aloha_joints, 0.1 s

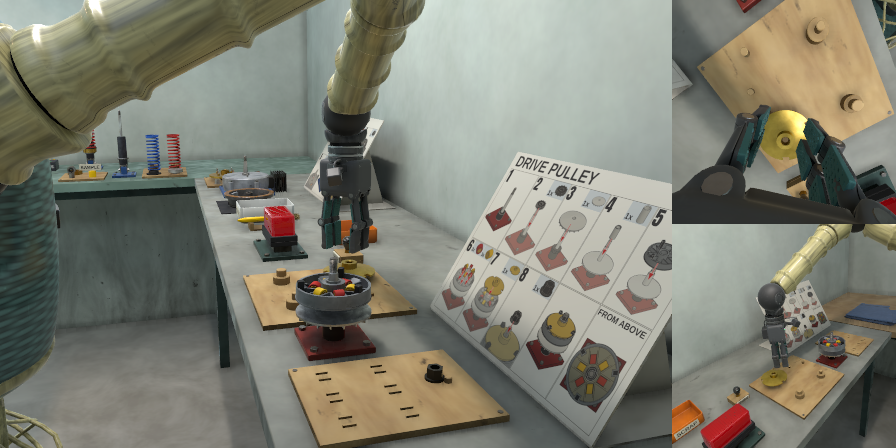R joints 122 24 53 109 -66 -63 -138, 676 -25 897, -2 -2 -100, -45 89 -1, 47. Torso joints 560. Camera 122 -948 1186, 49 84 -23, 87 -50 0
[2.126, 0.423, 0.923, 1.899, -1.159, -1.100, -2.408, 0.42, 0.560]

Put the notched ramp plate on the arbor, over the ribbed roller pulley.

[2.086, 0.386, 0.937, 1.846, -1.178, -1.080, -2.426, 0.42, 0.562]
